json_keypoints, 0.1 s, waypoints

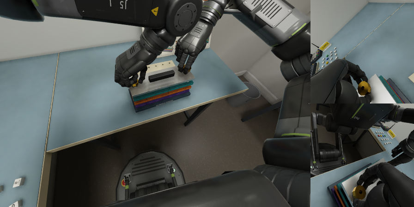R 459 -210 126, 0 0 -100, -62 78 0, 27, tips 15 23 124, 24 67 125, 6 64 126, -10 40 66, -21 39 60. L 425 -4 124, 0 1 -100, 5 -100 -1, 28, tips 15 -24 124, 24 -66 126, 6 -68 125, -10 -40 66, -21 -39 60. Base. Camera 180 -17 400, 47 -13 -87, -20 -98 4
{"right": {"points": [458.8, -209.9, 246.3, 473.7, -228.1, 126.3, 444.4, -191.3, 126.3], "thumb": [15.2, 23.0, 124.2], "index": [24.1, 66.6, 125.3], "middle": [6.0, 63.8, 125.8], "ring": [-10.3, 40.1, 66.3], "little": [-21.0, 39.5, 59.5]}, "left": {"points": [424.9, -4.9, 244.1, 426.1, -27.8, 123.9, 423.7, 19.6, 124.2], "thumb": [15.0, -24.4, 124.5], "index": [24.5, -66.0, 125.5], "middle": [6.5, -67.9, 125.1], "ring": [-9.8, -40.0, 66.2], "little": [-21.4, -39.3, 59.9]}, "base": [0.0, 0.0, 0.000]}

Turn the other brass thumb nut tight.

{"right": {"points": [458.7, -210.4, 246.0, 469.1, -225.1, 126.0, 448.7, -196.0, 125.9], "thumb": [15.7, 34.1, 122.2], "index": [23.0, 61.0, 123.9], "middle": [6.0, 59.3, 123.3], "ring": [-10.3, 40.1, 64.3], "little": [-21.0, 39.5, 57.5]}, "left": {"points": [425.8, -5.5, 243.2, 425.5, -19.8, 123.1, 425.9, 10.3, 123.3], "thumb": [15.9, -36.6, 122.0], "index": [23.4, -62.0, 124.0], "middle": [6.5, -61.3, 123.6], "ring": [-9.8, -39.9, 63.7], "little": [-21.4, -39.3, 57.9]}, "base": [0.2, 0.0, 0.000]}
